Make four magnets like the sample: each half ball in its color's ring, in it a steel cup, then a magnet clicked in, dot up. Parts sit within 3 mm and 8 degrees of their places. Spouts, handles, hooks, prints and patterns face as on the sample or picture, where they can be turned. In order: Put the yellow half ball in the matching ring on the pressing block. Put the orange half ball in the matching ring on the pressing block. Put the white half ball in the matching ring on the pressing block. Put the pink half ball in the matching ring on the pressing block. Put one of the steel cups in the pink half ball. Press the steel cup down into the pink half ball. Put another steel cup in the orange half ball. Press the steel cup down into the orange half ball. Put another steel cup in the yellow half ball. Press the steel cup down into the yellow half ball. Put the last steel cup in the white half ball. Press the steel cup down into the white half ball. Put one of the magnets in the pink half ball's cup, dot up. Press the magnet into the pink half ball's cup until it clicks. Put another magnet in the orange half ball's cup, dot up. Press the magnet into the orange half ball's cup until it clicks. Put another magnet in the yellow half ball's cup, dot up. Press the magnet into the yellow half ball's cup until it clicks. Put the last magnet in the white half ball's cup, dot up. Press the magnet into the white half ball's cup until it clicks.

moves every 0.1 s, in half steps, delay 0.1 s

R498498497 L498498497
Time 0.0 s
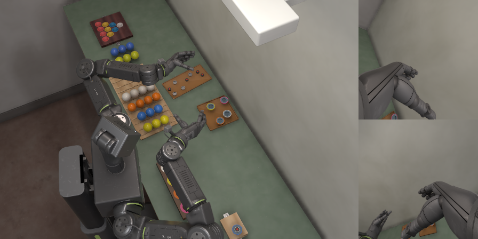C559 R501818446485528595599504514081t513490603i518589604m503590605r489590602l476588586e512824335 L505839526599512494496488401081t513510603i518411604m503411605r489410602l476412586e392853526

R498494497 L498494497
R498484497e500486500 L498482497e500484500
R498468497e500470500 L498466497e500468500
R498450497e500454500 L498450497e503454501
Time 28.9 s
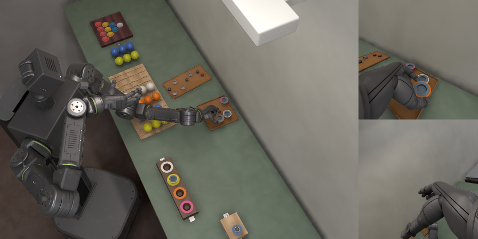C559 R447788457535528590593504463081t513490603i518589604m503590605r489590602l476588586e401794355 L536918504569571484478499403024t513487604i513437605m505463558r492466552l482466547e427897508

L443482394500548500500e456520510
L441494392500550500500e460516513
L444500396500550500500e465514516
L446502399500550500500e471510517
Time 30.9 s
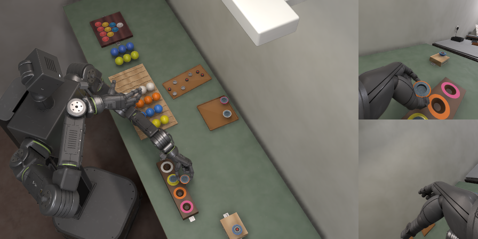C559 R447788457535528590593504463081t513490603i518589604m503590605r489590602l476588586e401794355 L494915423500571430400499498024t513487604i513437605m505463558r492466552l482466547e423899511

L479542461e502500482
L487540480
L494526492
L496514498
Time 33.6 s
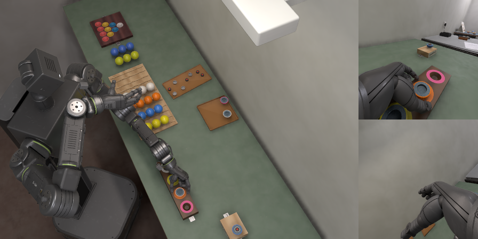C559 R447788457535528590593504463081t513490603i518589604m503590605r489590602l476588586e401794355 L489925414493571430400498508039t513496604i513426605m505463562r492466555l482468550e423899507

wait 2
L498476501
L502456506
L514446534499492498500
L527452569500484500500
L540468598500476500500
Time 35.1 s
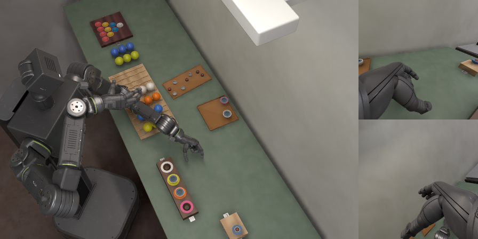C559 R447788457535528590593504463081t513490603i518589604m503590605r489590602l476588586e401794355 L507917453519571432404499472039t513496604i513426605m505463562r492466556l482468550e418898525

L553502628500454500500e490500517
L554502630500454500500
L554502630502456499500
L554500630502456499500
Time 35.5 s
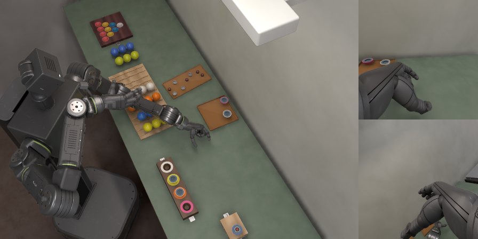C559 R447788457535528590593504463081t513490603i518589604m503590605r489590602l476588586e401794355 L515917471533571438412499452039t513496604i513426605m505463562r492466556l482468550e416898528

L555500627502458499500
L555500627502460499500e518490505
L554502625500462500500e524486508
L551504618500466500500e526484509
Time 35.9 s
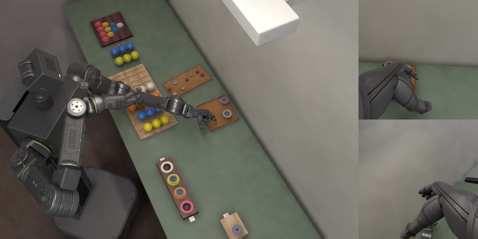C559 R447788457535528590593504463081t513490603i518589604m503590605r489590602l476588586e401794355 L526917495548571448427499431039t513496604i513426605m505463562r492466556l482468550e417897529

L547504608500472500500
L540506594502478499500
L532506580502486499500
L525506562
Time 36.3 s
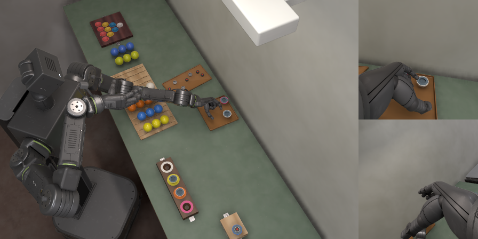C559 R447788457535528590593504463081t513490603i518589604m503590605r489590602l476588586e401794355 L534918513556571457440499420039t513496604i513426605m505463562r492466556l482468550e421895531

L517504546
L510502529
L505500514500498500500
L501498504
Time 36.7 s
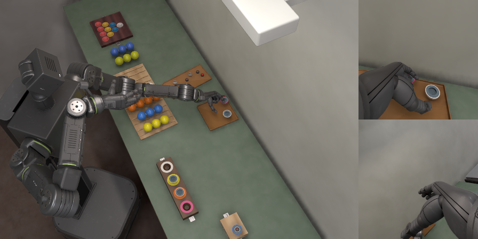C559 R447788457535528590593504463081t513490603i518589604m503590605r489590602l476588586e401794355 L537919521557571459442499419039t513496604i513426605m505463562r492466556l482468550e424893533

hold
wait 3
L498498497
L497498495
hold
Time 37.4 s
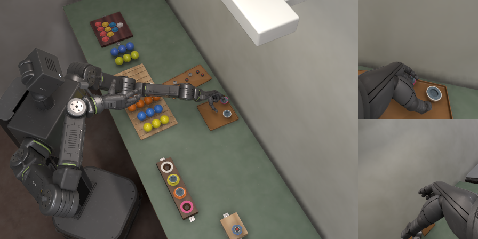C559 R447788457535528590593504463081t513490603i518589604m503590605r489590602l476588586e401794355 L538919523557571459443499418039t513496604i513426605m505463562r492466556l482468550e424893533

hold
hold
L509500492
L520502484
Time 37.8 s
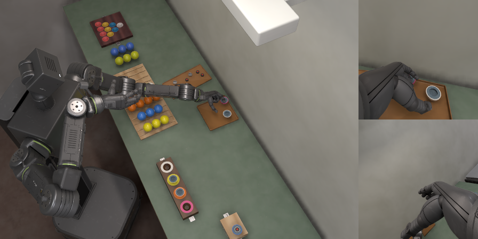C559 R447788457535528590593504463081t513490603i518589604m503590605r489590602l476588586e401794355 L538919522557571459443499418039t513496604i513426605m505463562r492466556l482468550e424893532

L535508474
L544512468
L536522471
L524528479
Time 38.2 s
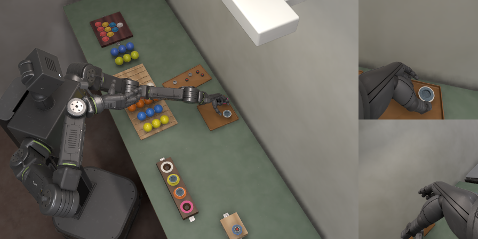C559 R447788457535528590593504463081t513490603i518589604m503590605r489590602l476588586e401794355 L544921518557571459443499418039t513496604i513426605m505463562r492466556l482468550e429892528

L509530489
L502526496
L499520498
L497514499
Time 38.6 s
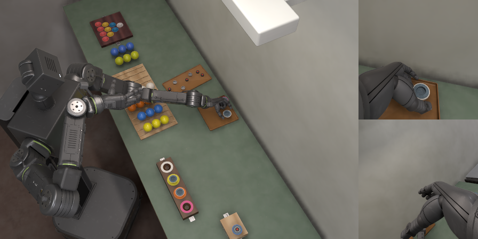C559 R447788457535528590593504463081t513490603i518589604m503590605r489590602l476588586e401794355 L546926517557571459442499418039t513496604i513426605m505463562r492466556l482468550e432891524

L497508499
hold
L497500499
Lt500496500i500502500
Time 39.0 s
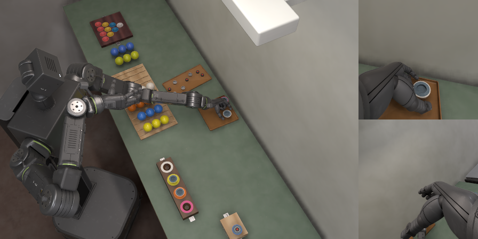C559 R447788457535528590593504463081t513490603i518589604m503590605r489590602l476588586e401794355 L546928517557571459443499418039t513496604i513426605m505463562r492466556l482468550e432892524

Lt500494500i500505500
hold
Lt500495500i500505500
Lt500496500i500505500
Lt500496500i500505500
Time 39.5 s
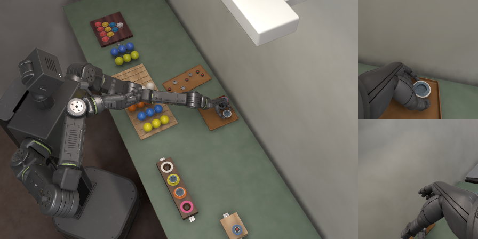C559 R447788457535528590593504463081t513490603i518589604m503590605r489590602l476588586e401794355 L546928517557571459443499418030t513489604i513432605m505463562r492466556l482468550e432892523

Lt500496500i500505500
Lt500496500i500505500
Lt500496500i500505500
Lt500497500i500504499r500500499
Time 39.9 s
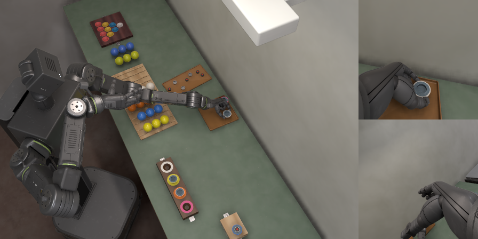C559 R447788457535528590593504463081t513490603i518589604m503590605r489590602l476588586e401794355 L546928517557571459443499418024t513486604i513436606m505463562r492466556l482468550e432892523

Lm500500498r500500498l501499499
Lt500495499i500504499l501499498
Lm500500497r500500498
Lr500500498l500500498
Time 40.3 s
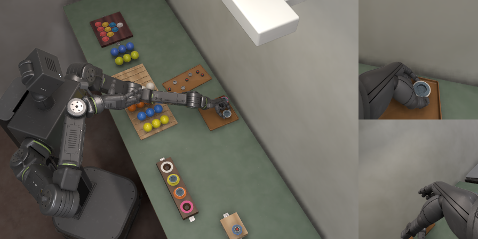C559 R447788457535528590593504463081t513490603i518589604m503590605r489590602l476588586e401794355 L546928517557571459443499418024t513486604i512437605m505463560r492466554l482467549e432892523

hold
hold
L497492499
L497486499
L497468499e502494513
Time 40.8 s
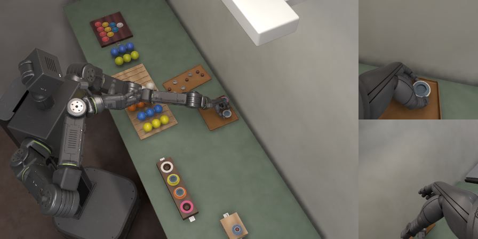C559 R447788457535528590593504463081t513490603i518589604m503590605r489590602l476588586e401794355 L546928517557571459443499418023t513486604i512437605m505463559r492466552l482467547e432892524

L495448496500502500500
L482428484500506500500
L463420467500514500500
L438436441500520500500
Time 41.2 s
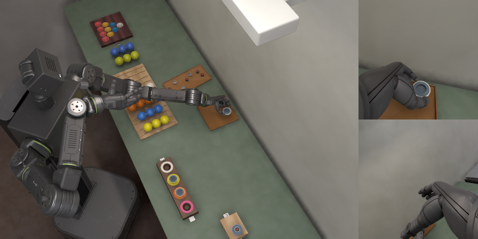C559 R447788457535528590593504463081t513490603i518589604m503590605r489590602l476588586e401794355 L546921516557571459442499419023t513486604i512437605m505463559r492466552l482467547e431891526

L416460419500526500500
L402482405500530500500e436526524
L395494399500532500500e434524523
L393500399498534501500e435518522
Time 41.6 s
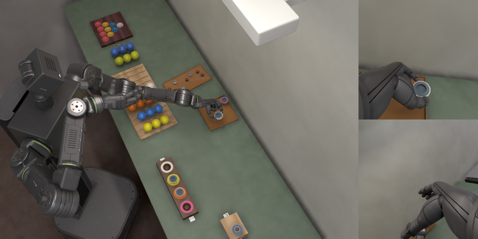C559 R447788457535528590593504463081t513490603i518589604m503590605r489590602l476588586e401794355 L533913503551571451431500427023t513486604i512437605m505463559r492466552l482467547e424894530

L392502397498536501500e440516519
L392502397498538501500e444512517
L392502397498540501500e450510515
L392502397498540501500e454508514
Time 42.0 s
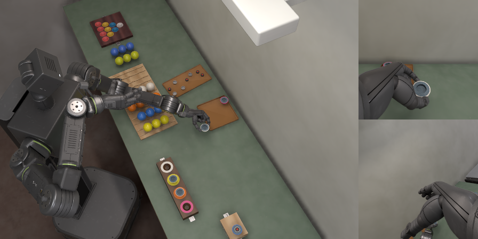C559 R447788457535528590593504463081t513490603i518589604m503590605r489590602l476588586e401794355 L516913487541571442419499442023t512486604i512437605m505463559r492466552l482467547e414897533

L393504396498538501500e459508511
L394504398498538501500
L394502398497536499500
L394502398497534499500
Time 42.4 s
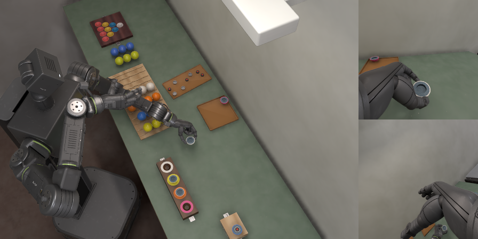C559 R447788457535528590593504463081t513490603i518589604m503590605r489590602l476588586e401794355 L499914470528571435409499459023t512486604i512437605m505463559r492466552l482467547e407898535

L394502398498532501500
L400504403500530500500
L407510413500526500500e474512479
L426522430500520500500e475510481
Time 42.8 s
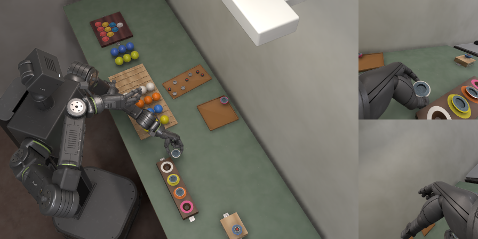C559 R447788457535528590593504463081t513490603i518589604m503590605r489590602l476588586e401794355 L483915454516571431403498475023t512486604i512437605m505463559r492466552l482467547e401901532

L444534449e475508485
L464542469498508501500e479506487
L480540485e484504494
L490528492e491502497
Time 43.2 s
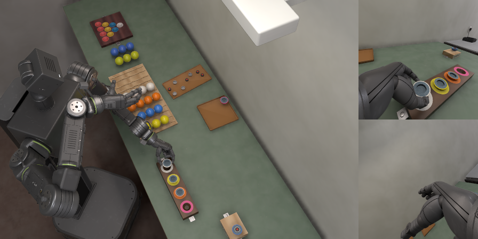C559 R447788457535528590593504463081t513490603i518589604m503590605r489590602l476588586e401794355 L474920446511571430402498482023t512486604i512437605m505463559r492466552l482467547e397902529

hold
hold
hold
L498500501
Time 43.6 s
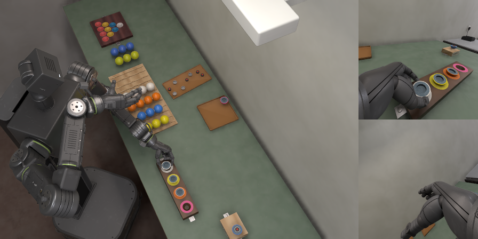C559 R447788457535528590593504463081t513490603i518589604m503590605r489590602l476588586e401794355 L473923446511570430401498483023t512486604i512437605m505463559r492466552l482467547e396902529

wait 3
L499498503
hold
hold
Lt499496500i501505500m500500499r499499499
hold
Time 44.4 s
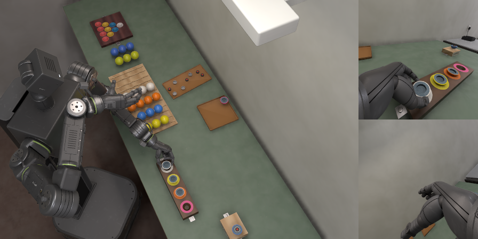C559 R447788457535528590593504463081t513490603i518589604m503590605r489590602l476588586e401794355 L474923446511570430401498483023t512486604i512437605m505463559r492466552l482467547e396902529

hold
L500504500
L500508500
L500510500
